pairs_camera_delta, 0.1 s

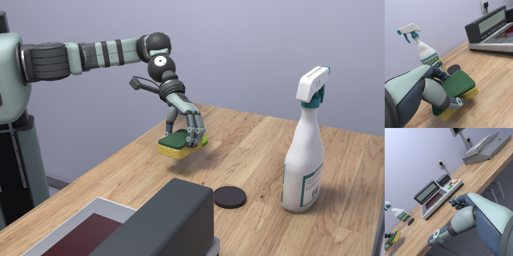R -509 48 720, 96 -1 28, 23 58 -78, 81, tips 13 -10 103, 18 89 104, 3 90 105, -11 90 102. L -28 31 914, -10 99 -3, -76 -5 64, 49, tips 14 -7 105, 18 -68 106, 3 -68 105, -11 -66 103. Camera 483, -3 -91 -42

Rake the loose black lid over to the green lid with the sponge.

R: position x=+0 y=+0 z=+0 rotation rx=+0.0 ry=+0.0 rz=-0.1 | L: position x=+22 y=+21 z=-46 rotation rx=-1.6 ry=-6.2 rz=-2.6 grip=-15 thumb thumb_x=+0 thumb_y=-5 thumb_z=+0 index index_x=+0 index_y=+2 index_z=+0 middle middle_x=+0 middle_y=+1 middle_z=+0 ring ring_x=+0 ring_y=+3 ring_z=+0
